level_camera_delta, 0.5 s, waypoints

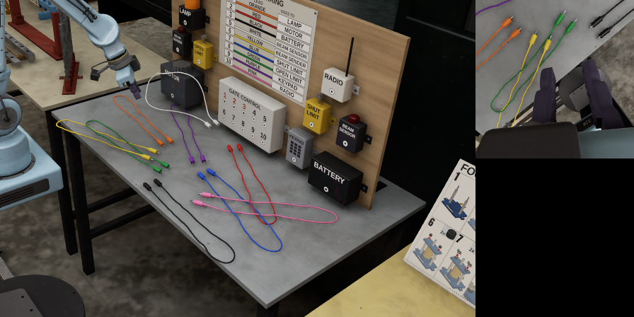R -256 735 1472, 41 91 6, 15 0 -99, 26. Base. Camera 1004, 3 55 84, 100 -5 0

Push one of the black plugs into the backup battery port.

R500573500500500500500 B500500500
